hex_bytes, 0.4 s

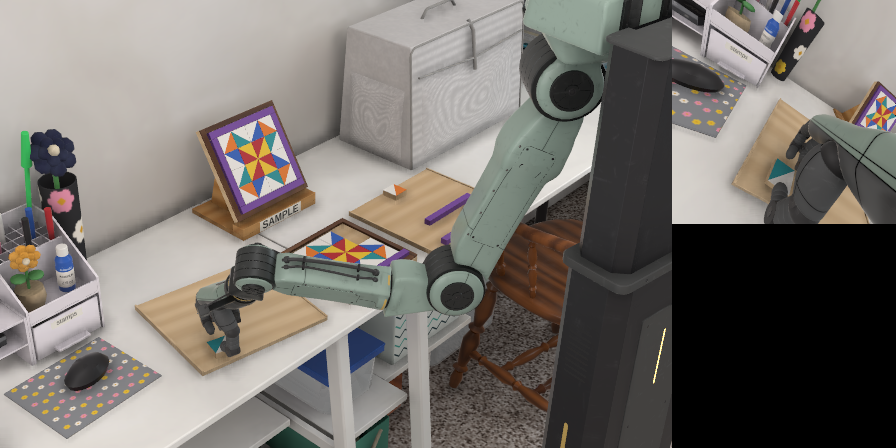R -209 1254 1605, 0 100 0, -53 0 85, 26, tips 22 25 128, 22 87 130, 8 53 89, -14 49 79. Base. Camera 1283, 0 53 85, 100 -1 0

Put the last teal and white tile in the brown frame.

80680488E800800800C52800800800800800800800800800800800800800800800
